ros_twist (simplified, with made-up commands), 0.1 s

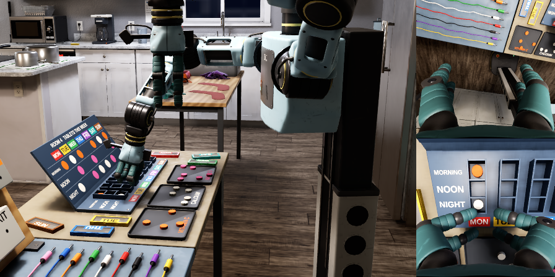R 510 -128 49, 21 -4 -98, -18 -98 0, 22, tips 19 -19 110, 19 19 109, -19 19 109, -19 -19 109. L 358 313 400, 0 0 -100, 0 -100 0, 112, tips 19 66 131, 19 -66 131, -19 -66 131, -19 66 131. Base. Camera 318 1277 572, -3 -96 -26, -100 4 -1

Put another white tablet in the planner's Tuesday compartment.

right_twist: {linear: {x: -0.208, y: -0.039, z: -0.003}, angular: {x: 0.00, y: 0.00, z: 0.00}}
right_gripper: {position: 0.022}
right_thumb: {thumb_x: 0.000, thumb_y: 0.000, thumb_z: 0.000}
right_index: {index_x: 0.000, index_y: 0.000, index_z: 0.000}
right_middle: {middle_x: 0.000, middle_y: 0.000, middle_z: 0.000}
right_ring: {ring_x: 0.000, ring_y: 0.000, ring_z: 0.000}
left_twist: {linear: {x: -0.003, y: -0.002, z: 0.002}, angular: {x: 0.00, y: 0.00, z: 0.00}}
left_gripper: {position: 0.112}
left_thumb: {thumb_x: 0.000, thumb_y: 0.000, thumb_z: 0.000}
left_index: {index_x: 0.000, index_y: 0.000, index_z: 0.000}
left_middle: {middle_x: 0.000, middle_y: 0.000, middle_z: 0.000}
left_ring: {ring_x: 0.000, ring_y: 0.000, ring_z: 0.000}
cmd_vel: {linear: {x: 0.000, y: 0.000}, angular: {z: 0.00}}
